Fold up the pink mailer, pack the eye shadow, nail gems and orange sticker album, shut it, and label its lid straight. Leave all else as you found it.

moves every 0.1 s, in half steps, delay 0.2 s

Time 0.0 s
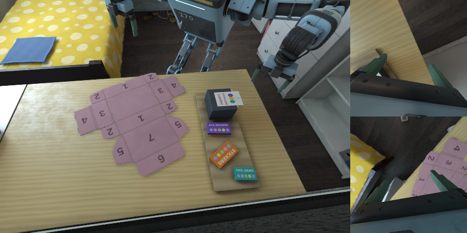C558 R445606433500600500584500446110e410563501 L603631373500600500584500446110e659576426

hold
B500499501
B501497504
B502493508
B503489513
B504486517
B505483521
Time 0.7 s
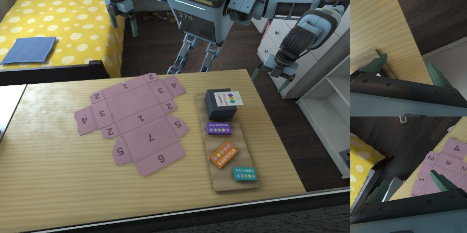C558 R445606432500600500585500448110e408563499 L604631375500600500585500447110e659576430

B506479524
B506477528
B507474532
B508472534
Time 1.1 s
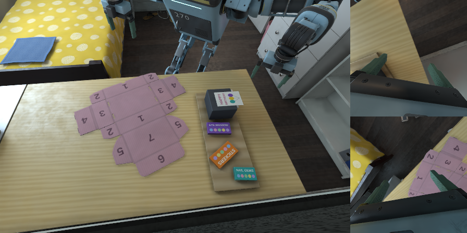C558 R443606428500600500588500453110e403563494 L605631380500600500588500452110e657576437

B509469537
B510467540
B511465542
B511464543
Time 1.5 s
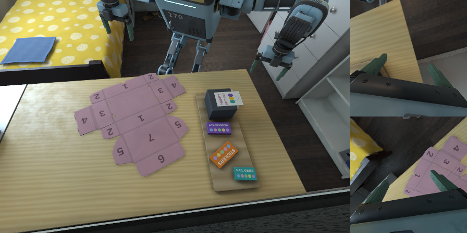C558 R440606421500600500593500463110e392563479 L607631392500600500593500463110e651576457

B511463544
B512463546
B512462546
B512461547
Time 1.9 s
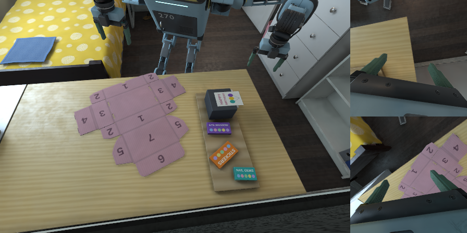C558 R437606412500600500597500476110e382563463 L607631405500600500597500475110e642576476

B511462546
B511462546
B511463545
B511464544
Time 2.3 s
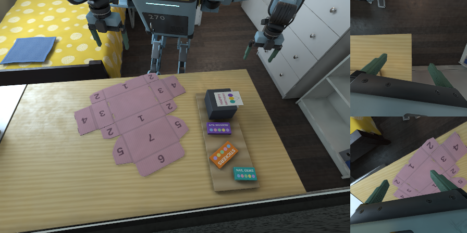C558 R436606402500600500599500490110e374563445 L605631420500600500599500489110e629576495

B511465542
B510467540
B509469538
B509471535
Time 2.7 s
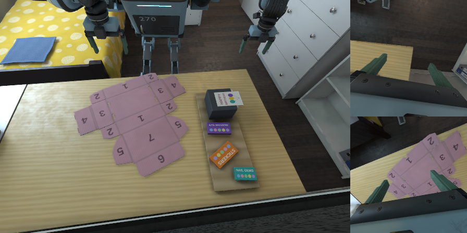C558 R437606392500600500600500503110e370563427 L601631432500600500600500502110e616576510

B508473533
B507476529
B506479525
B505482522
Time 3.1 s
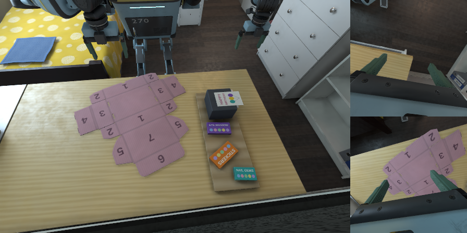C558 R438606386500600500599500513110e368563416 L598631441500600500599500512110e607576518

B504485518
B503488514
B502492510
B501496506
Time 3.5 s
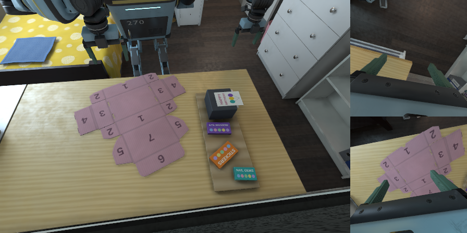C558 R439607381500600500598500520110e367563406 L595631448500600500598500519110e598576525

hold
hold
hold
hold
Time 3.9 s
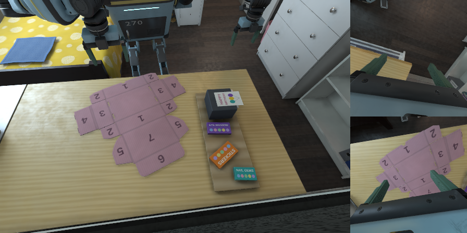C558 R440606380500600500598500521110e367563404 L594631449500600500598500520110e597576526

hold
R501500501
R504502504503500497500
R512502508504502493500
R517504514507504490500e497502500
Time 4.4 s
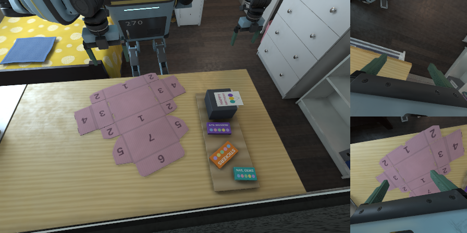C558 R440607381501600500598499521110e367563404 L594631449500600500598500520110e597576526

R523506519510504487500e496500502
R530504523512504484500e496500502
R536502529514506480500e496508499
R542500534518508475500e496508499
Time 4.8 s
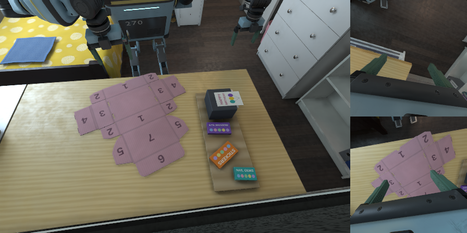C558 R445608384510599507598489518110e367564404 L594631449500600500598500520110e597576526

R545498537522512474500e494506500
R551492542526514472500e494506500
R555486546529516469500e492508500
R557480545533520468500e489512500
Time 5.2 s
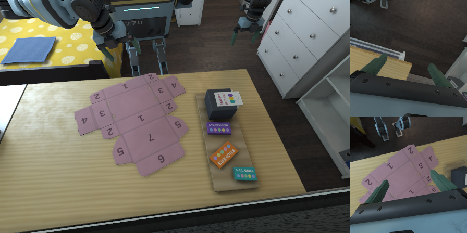C558 R453607391527595518595471508110e366565404 L594631449500600500598500520110e597576526

R558472544537522466500e489512500
R559462542540526466500e487510502
R558452538544530468500e489514500
R556446531550532467500e489514500
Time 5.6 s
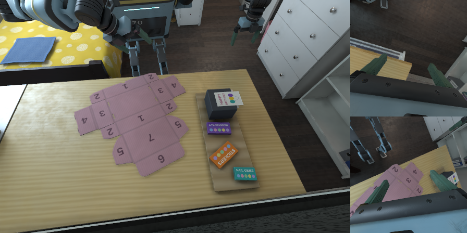C558 R468601402555575536583448480110e363567404 L594631449500600500598500520110e597576526

R553438520553534467500e487512502
R548432507557538469500e487514502
R544432494563542471500e484518502
R538434478566544474500e483514503
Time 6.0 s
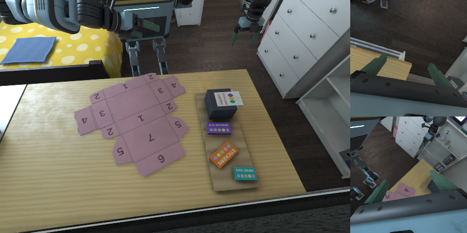C558 R479588407580543541560448439110e361570405 L594631449500600500598500520110e597576526

R529438461569546477500e487516502
R520446447572546479500e486514503
R511458436572548482500
R501474426575550485500
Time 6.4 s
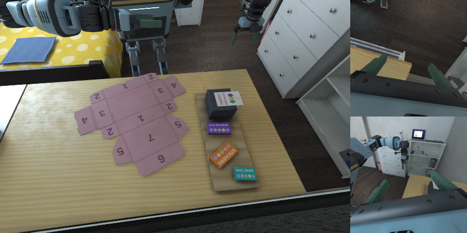C558 R486574399597510524526482405110e358572405 L594631449500600500598500520110e597576526

R492490418577550488500
R483510416576550492500
R475530416578550496500e486508506
R465550423578550499500
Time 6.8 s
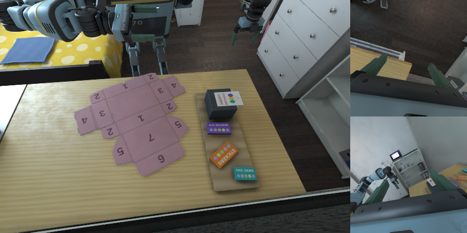C558 R485571385600498493494531405110e355575406 L594631449500600500598500520110e597576526

R457568432578550502500
R452582443575548505500e487516505
R446594461572546508500e487516505
R440604476571546512500e486514506
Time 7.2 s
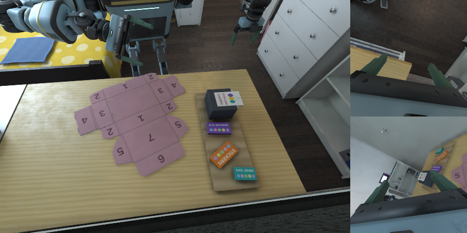C558 R476586368588516456462579453110e351578408 L594631449500600500598500520110e597577526

R436604492567544516500e489508506
R432606508564542519500e489508506
R430598522560540521500e489510506
R428596536559538522500
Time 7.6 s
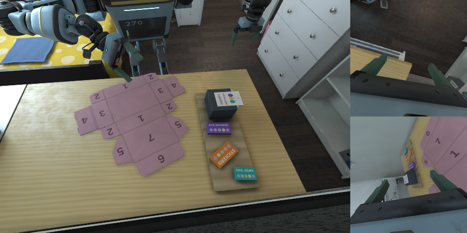C558 R462608365568551447446584512110e349581409 L594631449500600500598500520110e597577526

R429586546554534524500
R431576553550530525500
R431566559546528527500e490508505
R435554560542524526500e494510503
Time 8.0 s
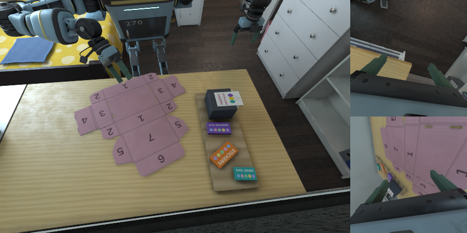C558 R448626373546578457443563553110e347582410 L594631449500600500598500520110e597576526

R440544561538522524500e494510503
R442536558532518525500
R448528555529514525500
R455520548526512522500
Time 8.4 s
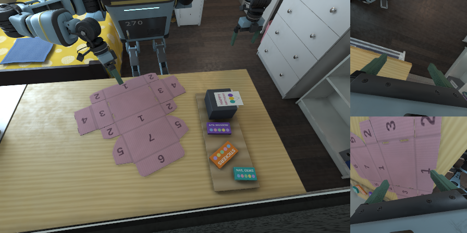C558 R432638388521596479446529579110e344585411 L594631449500600500598500520110e597577526

R460514542522510518500
R464510538519508515500
R473506532515508514500
R479504522510506510500
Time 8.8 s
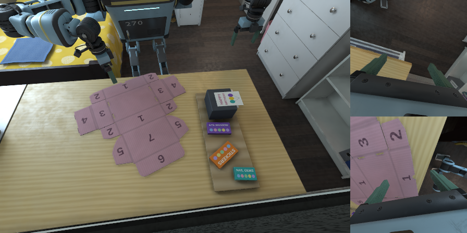C558 R423641398506600494451508587110e343585412 L594631449500600500598500520110e597577526

R486502515507502507500
R493502507
R499500501501500501500
R500500500
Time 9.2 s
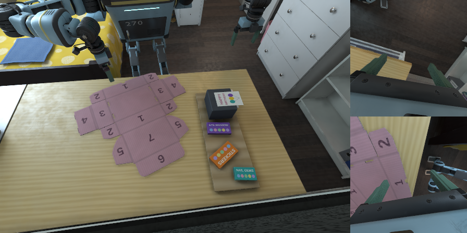C558 R420642402500600500453500588110e343585412 L594631449500600500598500520110e597577526

hold
hold
L470502480500508500500
L438506455499518501500
L418508439499526501500
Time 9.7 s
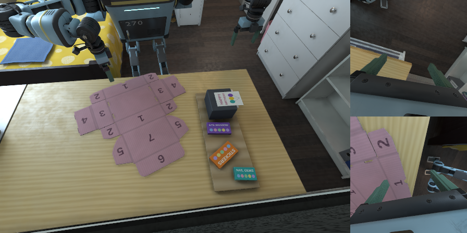C558 R420641402500600500453500588110e343584412 L592631447500600500598500518110e597578524

L409510433497528500497
L403510431496528502500e503610380
Re500506500 L403508431496528502500e491576381
L400508431496530502500e484540386
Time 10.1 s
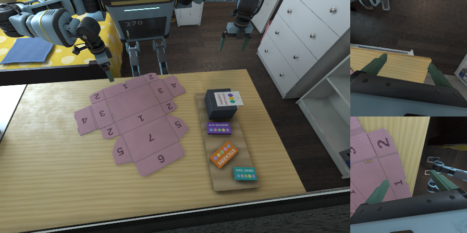C558 R420641402500600500453500588110e343585412 L575633435499600498600501501107e601595509

L399510429497530503500e480512390
L402508429497530503500e474490393
L402508429497530503500e467486395
L403508431496530502500e460486399
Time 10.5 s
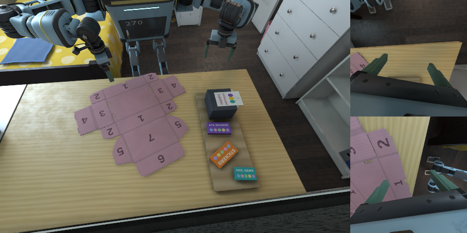C558 R420642402500600500453500588110e343585412 L554634420497600496598502479107e598606484

L402508429496530502497e452494402
L402508429496528502500e442502404
L400508431497528503497
L400508431497530503500
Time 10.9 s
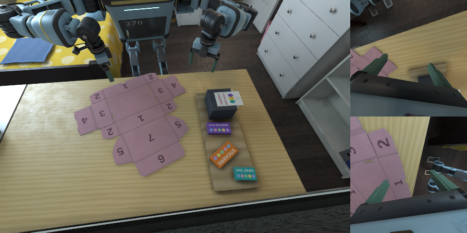C558 R420641402500600500453500588110e343585412 L530636403496600495589502455104e586603456

L402508429494530503500
L402510429494528503500
L403508431496528502500
L402508432496530502497e413488440
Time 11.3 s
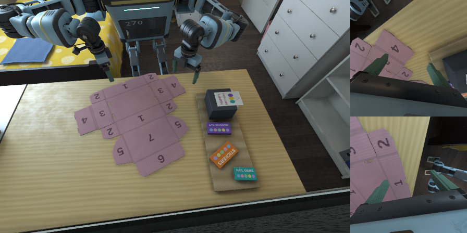C558 R420642402500600500453500588110e343585412 L511638389493600494579502438104e574605442

L403508431496530502500
L402508429496528504500
L403510431496528504500
L415518439496526502500
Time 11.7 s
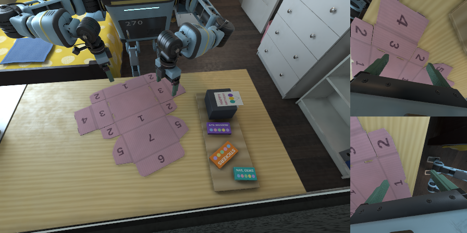C558 R420641402500600500453500588110e343585412 L486640372490599494561501421101e548603426

L429528450496520502500
L457540467496512502500
L481546482499506501500
L497532492499502501500
